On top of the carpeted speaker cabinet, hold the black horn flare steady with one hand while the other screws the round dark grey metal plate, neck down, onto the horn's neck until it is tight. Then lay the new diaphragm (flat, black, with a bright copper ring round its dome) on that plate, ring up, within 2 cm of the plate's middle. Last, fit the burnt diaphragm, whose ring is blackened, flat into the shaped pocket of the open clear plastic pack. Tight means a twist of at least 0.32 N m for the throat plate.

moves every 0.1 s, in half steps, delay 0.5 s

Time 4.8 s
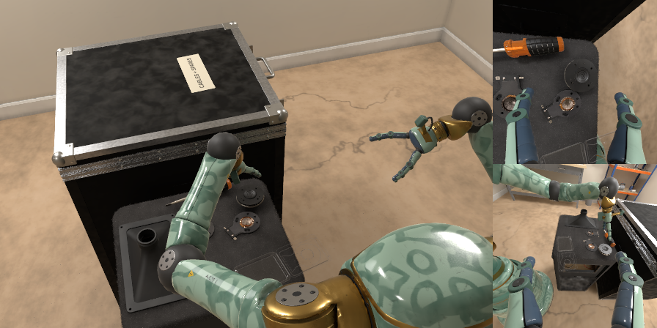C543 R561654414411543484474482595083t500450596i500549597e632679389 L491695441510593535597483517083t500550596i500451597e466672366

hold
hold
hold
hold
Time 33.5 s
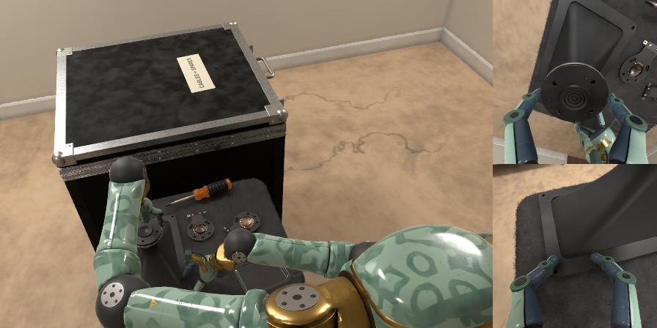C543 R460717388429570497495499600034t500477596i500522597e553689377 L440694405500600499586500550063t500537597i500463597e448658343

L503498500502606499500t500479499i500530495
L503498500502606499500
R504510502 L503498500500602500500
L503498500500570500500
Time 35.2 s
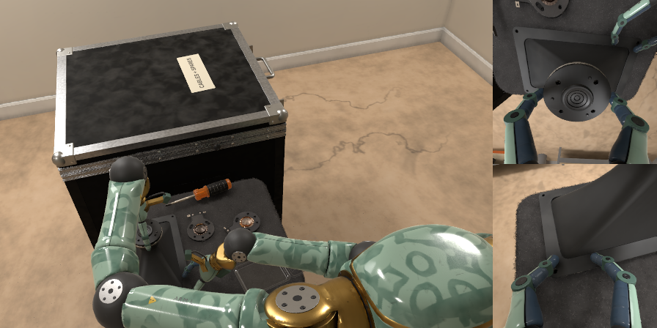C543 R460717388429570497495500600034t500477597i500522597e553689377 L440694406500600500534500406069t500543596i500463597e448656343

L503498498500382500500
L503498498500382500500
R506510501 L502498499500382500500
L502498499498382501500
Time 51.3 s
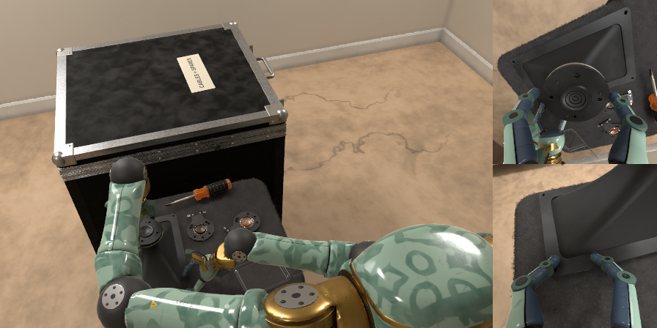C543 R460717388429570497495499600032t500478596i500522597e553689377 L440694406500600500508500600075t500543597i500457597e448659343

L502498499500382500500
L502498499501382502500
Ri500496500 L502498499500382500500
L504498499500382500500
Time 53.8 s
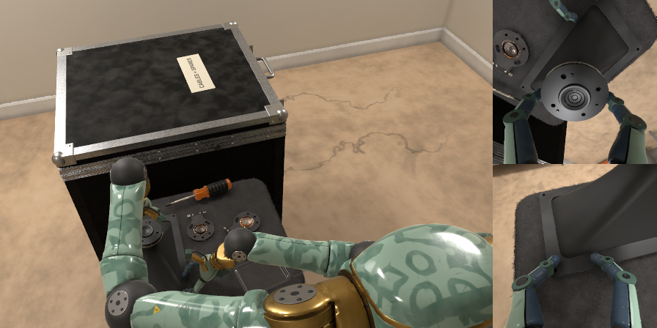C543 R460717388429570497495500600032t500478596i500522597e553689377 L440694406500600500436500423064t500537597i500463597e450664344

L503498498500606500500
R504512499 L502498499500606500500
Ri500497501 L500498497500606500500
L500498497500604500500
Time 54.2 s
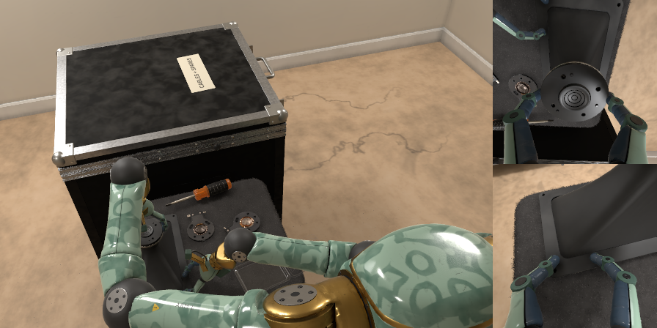C543 R460717388429570497495500600032t500478596i500521596e553689377 L440694406500600500401500485063t500537597i500463597e449662344

L502498499500604500500
Rt500497501 L502498499500606500500
L500498497500606500500
R503510498 L500498497500606500500
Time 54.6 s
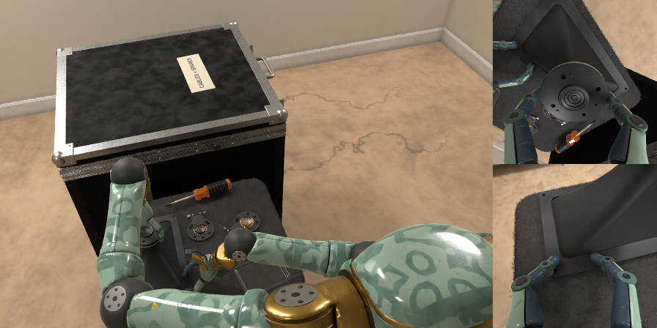C543 R460717388429570497495500600032t500478596i500521597e553689377 L440694406500600500425500566063t500537597i500463597e449661344

Ri500498500 L502498499500606500500
L502498499501606502500
L502498499501606502500
Ri500498500 L502498499500606500500
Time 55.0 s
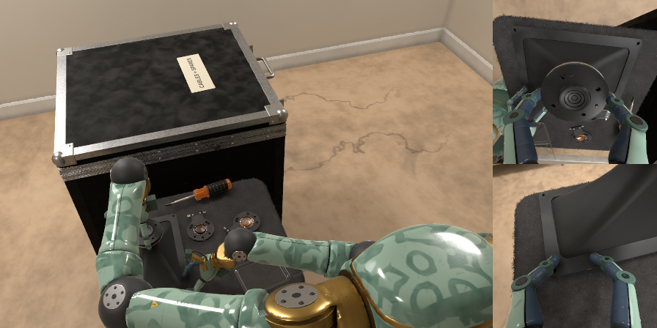C543 R460717388429570497495500600032t500478597i500521597e553689377 L440694406500600500492500600063t500537597i500463597e448659344

L502498499500606500500
Ri500498500 L502498499500604500500
Rt500496500i500499500 L502498499500604500500
L502498499500606500500
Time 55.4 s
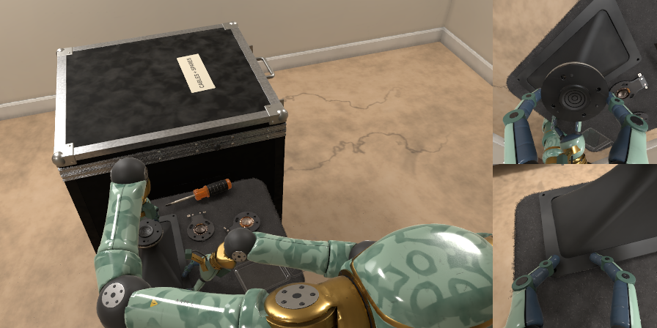C543 R460717388429570497495500600032t500478597i500521597e553689377 L440694406500600500564500577063t500537597i500463597e448658343

L502498499500606500500
Ri500499501 L502498499500606500500
L502498499500606500500
R505512496t500496501 L502498499500606500500
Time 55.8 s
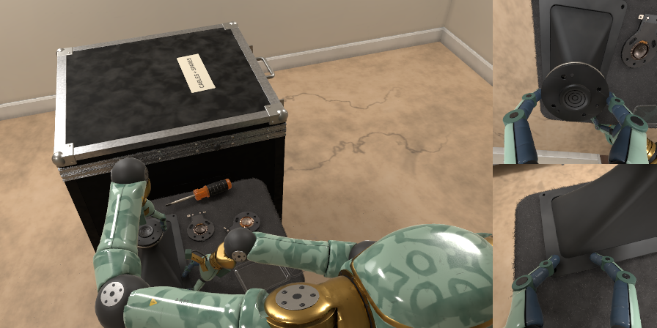C543 R460717388429570497495500600032t500478597i500521597e553689377 L440695406500600500599500511063t500538596i500463597e448658343

L502498499500606500500
L502498499500598500500
R504512499 L502498499500562500500
L502498499500524500500
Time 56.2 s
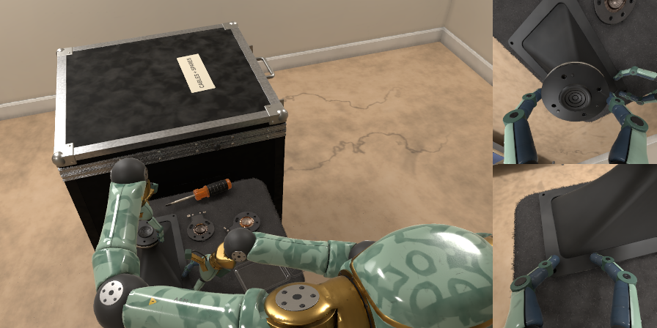C543 R460717388429570497495500600032t500478596i500521596e553689377 L440695406500600500578500438063t500538596i500463597e448657343

hold
hold
L502498499500496500500t500484500i500524498
L502498499499490498500t500495501i500508501
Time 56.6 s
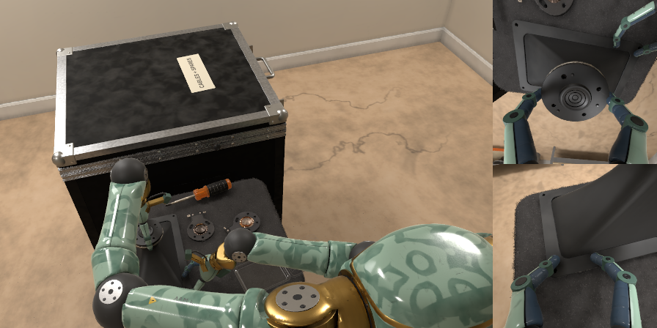C543 R460717388429570497495499600032t500478596i500522597e553689377 L440695406500600500525500403063t500538596i500463597e447656343

L503498498499474498500t500501500i500499500
L503498498500454500500t500503500i500497500
Ri500500501 L502498499500424500500t500505500i500495500
L502498499500398500500t500505500i500495500
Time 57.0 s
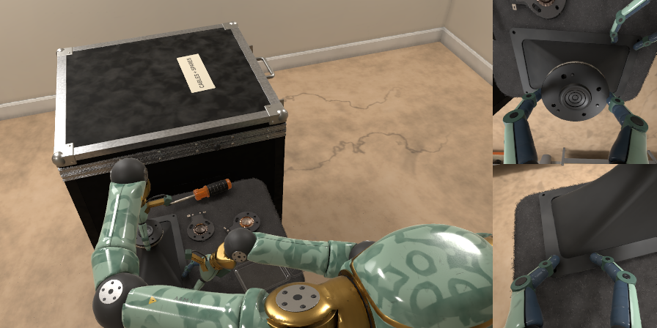C543 R460717388429570497495500600032t500478596i500521597e553689377 L440695406500600500524500403064t500538596i500463597e447656343

L502498499500384500500t500503500i500497500
Rt500495501 L503496498500382500500
L503496498500382500500t500499500i500501500
L502498499498382501500
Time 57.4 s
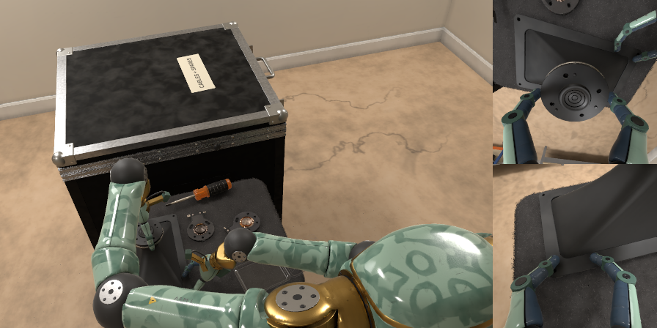C543 R460717388429570497495500600032t500478596i500521597e553689377 L440695406501600500556500417071t500541596i500460597e448657343

R503510498 L503500500498382501500
L503498500501382502500
L502498499501382502500
Rt500495502 L500498497500382500500
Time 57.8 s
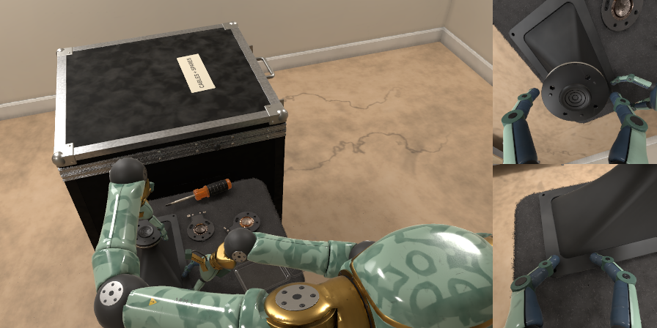C543 R460717388429570497495500600032t500478596i500521597e553689377 L440694406501600500597499477077t500544596i500457597e448657343

Ri500501502 L503498498500382500500
L503498498500382500500
Rt500495501i500501501 L502498499500382500500
R503512498 L502500499500382500500
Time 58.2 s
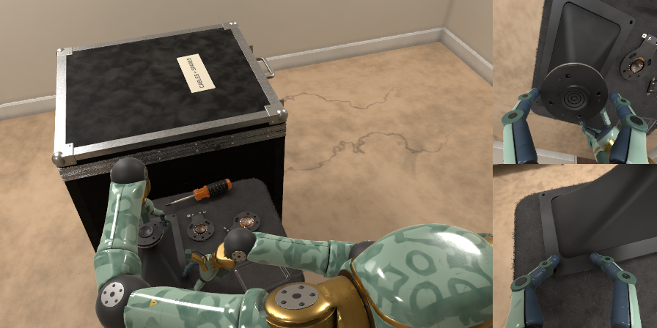C543 R460717388429570497495500600032t500478596i500521597e553689377 L440694406500600500574500567075t500543596i500458597e448658343

L502498499500382500500
L502498499500382500500
Rt500494500 L502498499500380500500
Ri500501500 L503498498500380500500
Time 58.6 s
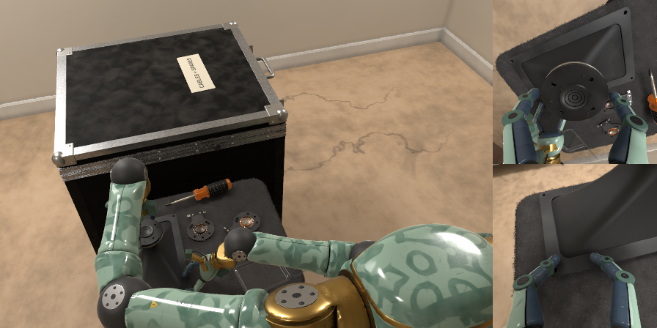C543 R460717388429570497495500600032t500478597i500521597e553689377 L440694406500600500507500600075t500543596i500458597e448659343

L503498498500382500500
L502498499500382500500
L502498499500382500500
L503498500500382500500
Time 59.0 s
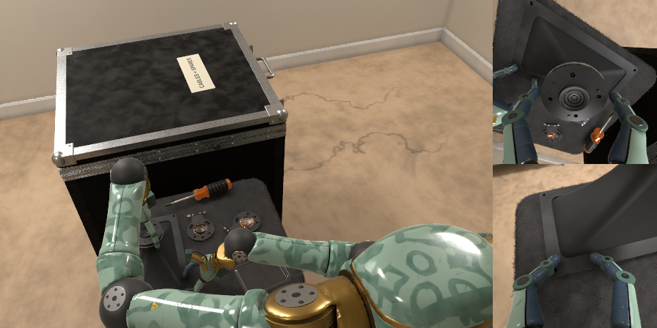C543 R460717388429570497495500600032t500478597i500522597e553689377 L440694406500600500429500570075t500543596i500458597e449661344

L503498500500382500500
L503498498500390500500
L502498496500430500500
L502498499500474500500
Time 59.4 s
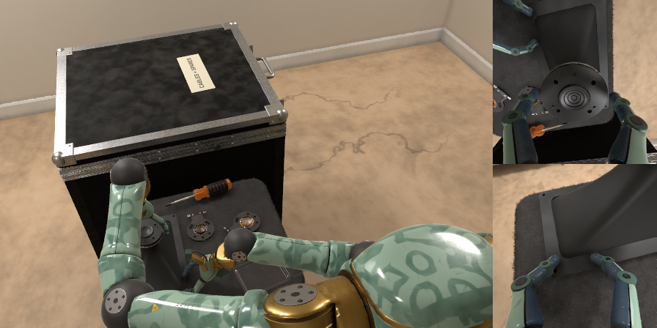C543 R460717388429570497495500600032t500478596i500522597e553689377 L440694406500600500400500490075t500543596i500458597e449662344

hold
hold
Lt500495500i500505500
hold
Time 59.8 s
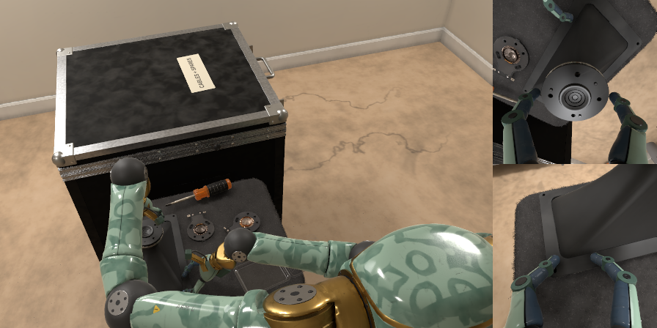C543 R460717388429570497495500600032t500478596i500522596e553689377 L440694406500600500440500420075t500543596i500458597e450664344

Ri500501501 Li500505500
Lt500497500i500505500
Lt500499501i500505501
Lt500491501i500517500
Lt500483501i500528498
Lt500480500i500531496
L503498498500506500500t500479499i500532495
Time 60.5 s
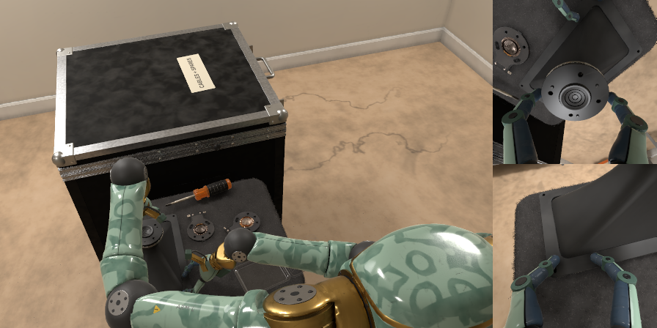C543 R460717388429570497495500600032t500478596i500522596e553689377 L440694406500600500442500419067t500539596i500462597e450664345

Ri500502502 L503498498500542500500t500479498
L502500499500582500500
L502500499500602500500
L502498496500606500500
L500498497500606500500
Ri500502501 L502498499501606502500
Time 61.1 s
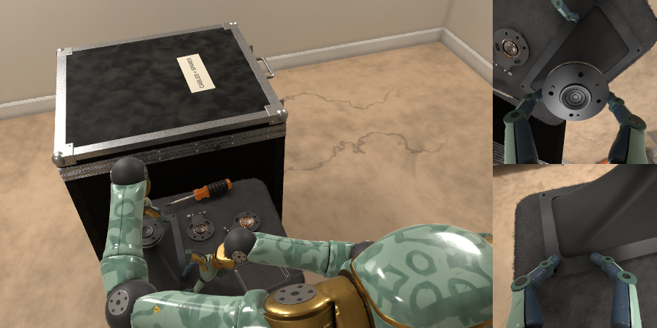C543 R460717388429570497495500600032t500478596i500522596e553689377 L440694406500600500437500422063t500538597i500464597e450664345

L502498499501606502500
L502498499500606500500
L502498499500606500500
L502498499501606502500
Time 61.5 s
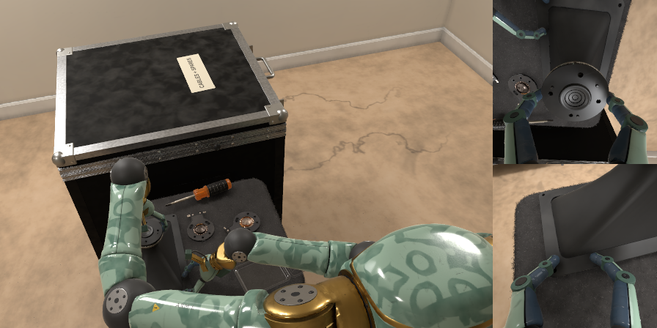C543 R460717388429570497496499600032t500478596i500521597e553689377 L440694406500600500400500494063t500537597i500463597e449662344

Ri500503501 L502498499501606502500
L502498499500606500500
L502498499500606500500
L502498499501606502500
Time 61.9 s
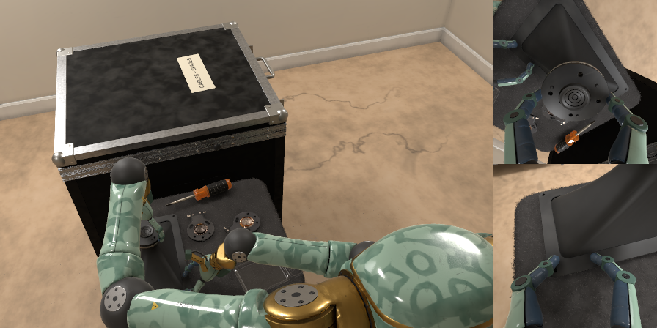C543 R460717388429570497495499600032t500478596i500522597e553689377 L441694406500600500418500558063t500537597i500463597e449661344

L502498499501606502500
L502498499500606500500
L502498499500606500500
L502498499500606500500
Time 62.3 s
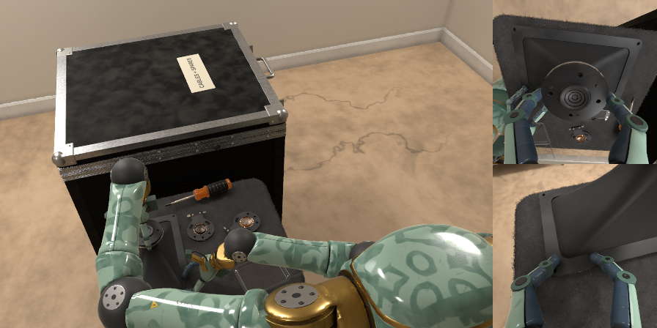C543 R460717388429570497495499600032t500478596i500522597e553689377 L441694406500600500492500600063t500537597i500463597e448659343

L502498499500606500500
L502498499500604500500
L502498499500606500500
L502498499502606499500
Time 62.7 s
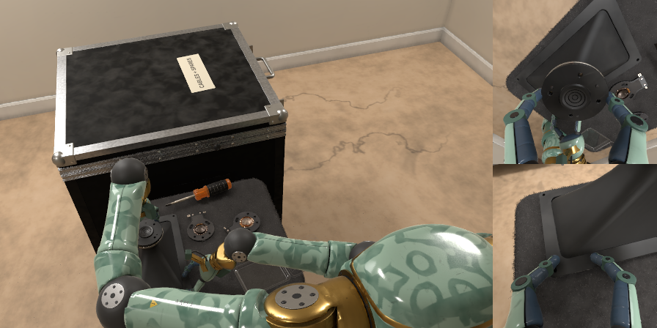C543 R460717388429570497495499600032t500478596i500522597e553689377 L440695406500600500556500583063t500537597i500463597e448659343

L502498499502606499500
L503498500500606500500
L503498500500606500500
L502498499500606500500
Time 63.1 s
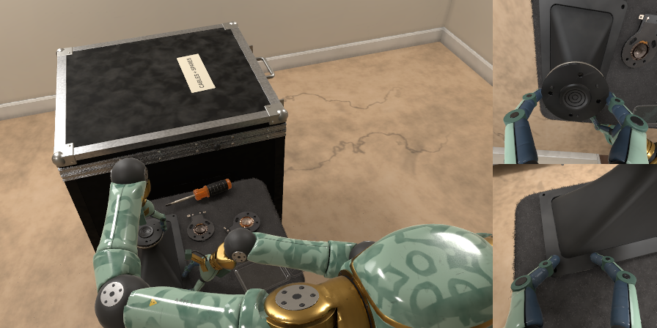C543 R460717388429570497495499600032t500478596i500522597e553689377 L440695406500600500598500521063t500537596i500463597e448658343

L502498499500606500500
L503498500500598500500
L502498499500562500500
L503498498500524500500
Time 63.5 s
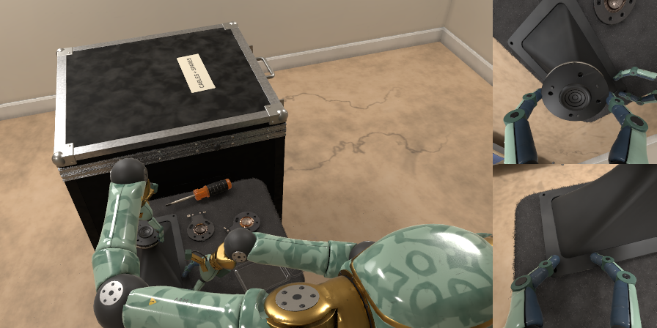C543 R460717388429570497495499600032t500478596i500522597e553689377 L440695406500600500584500446063t500537596i500463597e448657343

hold
Rt500495501
Lt500485500i500525498
L502498499500498500500t500495501i500509501
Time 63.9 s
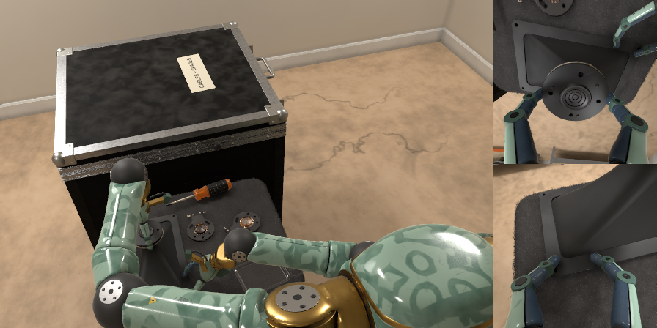C543 R460717388429570497495499600032t500478596i500522597e553689377 L440695406500600500528500404063t500538596i500464597e447656343

L502498499500492500500t500501500i500499500
Ri500503501 L503498498498474501500t500503500i500497500
L503500498498454501500t500505500i500495500
L503500500500422500500t500505500i500495500
L502498499502396499500t500503500
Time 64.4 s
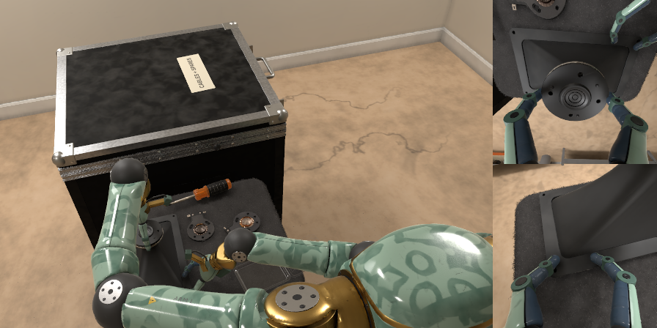C543 R460717388429570497495499600032t500478596i500522597e553689377 L440695406500600500524500403063t500538596i500463597e447656343

L502498499500384500500i500499500
L502498499500382500500t500499500
L502498499500382500500
L500498497500382500500
